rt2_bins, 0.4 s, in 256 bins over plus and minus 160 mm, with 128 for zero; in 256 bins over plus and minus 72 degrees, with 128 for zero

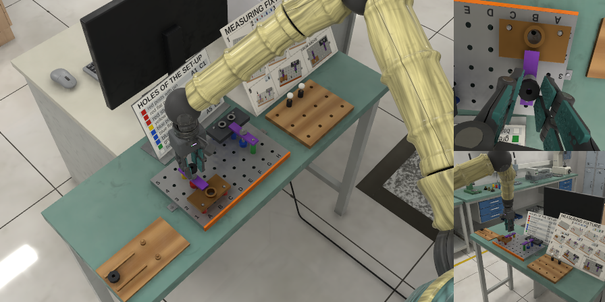R 725 -407 115, 0 0 -100, 51 86 0, 26. Camera 274 266 1212, 28 -54 -79, -91 -42 -3

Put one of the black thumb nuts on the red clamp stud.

0 129 129 119 128 128 129 251
